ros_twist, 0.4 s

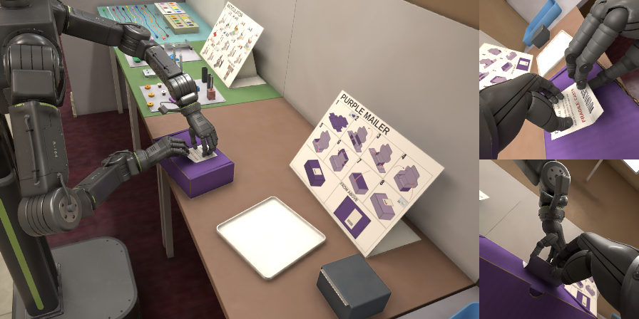R 408 -156 107, 86 13 -50, 50 0 86, 4, tips 14 32 104, 17 48 104, 4 50 105, -11 48 103, -23 48 92. L 470 -142 87, 4 2 -100, -36 93 0, 35, tips 13 -16 105, 18 -63 106, 3 -64 105, -10 -64 102, -23 -66 92. Base. Camera 152 -1111 807, 34 73 -59, 92 -38 6

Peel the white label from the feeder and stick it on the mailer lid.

right_twist: {linear: {x: -0.023, y: -0.005, z: 0.002}, angular: {x: 0.00, y: 0.00, z: 0.00}}
right_gripper: {position: 0.019}
right_thumb: {thumb_x: -0.004, thumb_y: -0.025, thumb_z: 0.003}
right_index: {index_x: 0.003, index_y: 0.007, index_z: 0.002}
right_middle: {middle_x: 0.000, middle_y: 0.005, middle_z: 0.000}
right_ring: {ring_x: 0.002, ring_y: 0.013, ring_z: -0.003}
right_little: {little_x: 0.000, little_y: 0.014, little_z: 0.000}
left_twist: {linear: {x: 0.000, y: 0.000, z: 0.000}, angular: {x: 0.00, y: 0.00, z: 0.00}}
left_gripper: {position: 0.035}
left_thumb: {thumb_x: 0.000, thumb_y: 0.000, thumb_z: 0.000}
left_index: {index_x: -0.002, index_y: -0.002, index_z: -0.002}
left_middle: {middle_x: 0.000, middle_y: 0.000, middle_z: 0.000}
left_ring: {ring_x: 0.000, ring_y: 0.000, ring_z: 0.000}
left_little: {little_x: 0.000, little_y: 0.000, little_z: 0.000}
cmd_vel: {linear: {x: 0.000, y: 0.000}, angular: {z: 0.000}}
